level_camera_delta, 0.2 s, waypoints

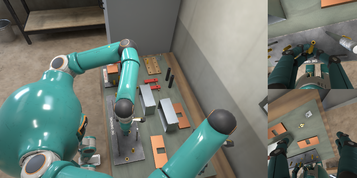R 241 657 218, 0 100 0, -17 0 -99, 126, tips 0 -75 146, 12 74 147, -12 74 147. L -22 777 366, 3 99 14, -7 14 -99, 0, tips 0 7 146, 12 -13 148, -12 -2 144. Base. Camera 854, 1 79 61, 100 -1 0

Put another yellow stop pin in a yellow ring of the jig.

R500499500 L501503500500500500501t500489495i500514494m500502499 B500500500
